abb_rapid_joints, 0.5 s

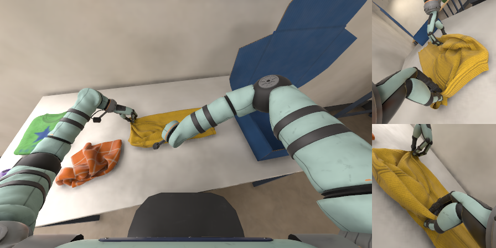R joints 94 18 -105 99 61 -76 129, 437 73 24, 0 0 -100, 97 26 0, 19, tips 13 24 105, 18 55 106, 3 56 106. L joints 39 45 -19 72 116 -94 -42, 530 284 28, 1 -7 -100, -21 98 -7, 0, tips 12 -29 105, 18 -40 105, 3 -40 104. Torso joints 248. Base. Head 0 48. Camera 134 2 563, 57 0 -82, 0 -100 0
T_ROB_R: MoveAbsJ [94.4,18.4,-104.7,99.3,60.8,-76.1,129.3], vmax, fine, tool0;
T_ROB_R: g_MoveTo 18.6;
T_ROB_R: Set_thumb [12.5,24.3,104.5];
T_ROB_R: Set_index [17.9,54.5,106.3];
T_ROB_R: Set_middle [3.1,56.4,106.2];
T_ROB_L: MoveAbsJ [38.8,45.1,-18.6,71.6,116.4,-93.9,-41.5], vmax, fine, tool0;
T_ROB_L: g_MoveTo 0.0;
T_ROB_L: Set_thumb [12.0,-29.3,105.0];
T_ROB_L: Set_index [18.4,-40.2,104.9];
T_ROB_L: Set_middle [2.8,-40.4,104.3];
Set_torso [247.6];
Set_base [0.0,0.0,0.0];
Set_head [0.0,47.9];

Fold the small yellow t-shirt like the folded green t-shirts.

T_ROB_R: MoveAbsJ [95.1,18.3,-104.2,99.5,62.0,-76.5,129.1], vmax, fine, tool0;
T_ROB_R: g_MoveTo 28.8;
T_ROB_R: Set_thumb [12.7,18.3,104.5];
T_ROB_R: Set_index [17.8,60.8,105.1];
T_ROB_R: Set_middle [3.3,60.4,105.3];
T_ROB_L: Set_thumb [18.1,-66.9,84.0];
T_ROB_L: Set_index [13.5,-16.4,90.3];
T_ROB_L: Set_middle [4.5,-30.2,97.9];
